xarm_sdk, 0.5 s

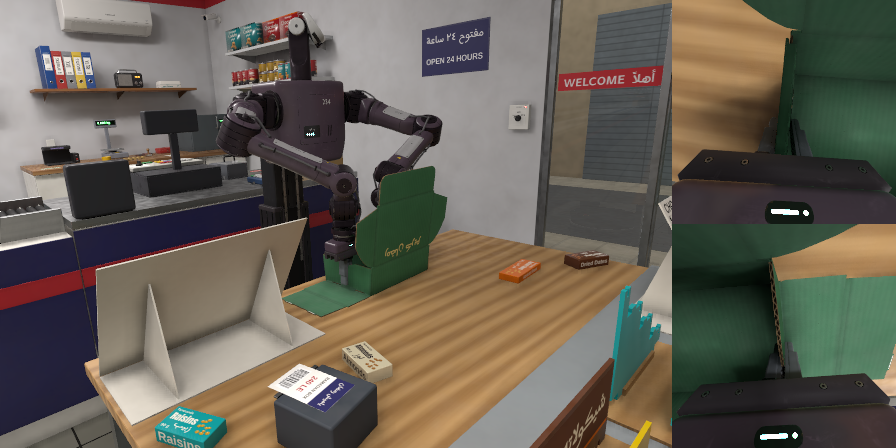R 446 -189 26, 0 0 -100, 5 -100 0, 3. L 444 74 20, 33 12 -94, 6 -99 -11, 17. Base. Camera 1310 -962 493, -73 63 -25, 66 75 -5
right.set_servo_cartesian([446.4, -189.1, 26.3, 180.0, 0.1, 2.9])
right.set_gripper_position(20)
left.set_servo_cartesian([444.1, 73.9, 20.3, -173.3, -19.6, 1.2])
left.set_gripper_position(132)
base.move(0.0, 0.0, 0.0)

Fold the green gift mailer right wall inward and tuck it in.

right.set_servo_cartesian([448.0, -188.0, 17.7, 180.0, 0.2, 2.8])
right.set_gripper_position(0)
left.set_servo_cartesian([445.6, 75.2, 5.4, -172.7, -20.8, 0.8])
left.set_gripper_position(112)
base.move(0.0, 0.1, 0.0)
